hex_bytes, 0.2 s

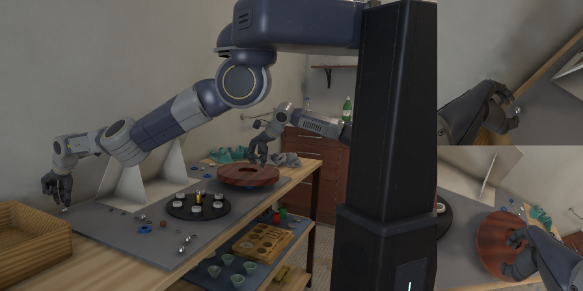R 159 321 1226, -1 100 0, -55 -1 84, 37, tips 15 21 124, 24 73 125, 6 73 125, -10 40 66, -21 39 59. L -509 400 997, 0 100 -1, 75 -1 -66, 32, tips 15 -23 124, 24 -71 125, 6 -71 125, -10 -40 66, -21 -39 59. Base. Camera 455, 0 20 98, 100 -1 0

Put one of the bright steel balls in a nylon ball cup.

8008008008008008009D78008008008008008008008008008008008008008008008088048C481680F801B607FE7DA803800837800800827801800800800800800800800800800
